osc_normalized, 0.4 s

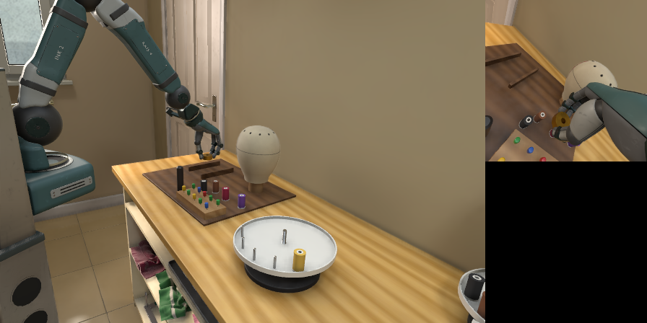R 502 -215 969, 0 0 -100, 88 -47 0, 27, tips 15 24 124, 24 65 126, 7 66 125. Camera -417 -800 1308, 85 42 -32, 45 -89 3

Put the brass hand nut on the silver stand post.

[-0.277, -0.515, 0.095, -0.006, 0.003, -0.300, 0.75, 0.000, 0.000, 0.000, 0.000, 0.000, 0.000, 0.000, 0.000, 0.000]
